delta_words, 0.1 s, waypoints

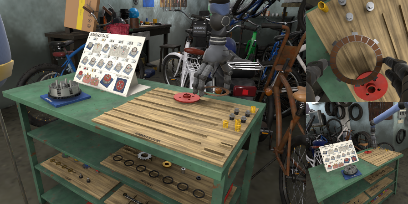R 249 314 946, -1 100 0, -88 0 -47, 129, tips 0 -77 178, 15 71 180, -15 78 178. Base. Camera 403, 0 37 93, 100 0 0

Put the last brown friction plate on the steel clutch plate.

R left 94 up 26 away 15 ccw 1 close 15t500503501i500495501m500499500 B500500500
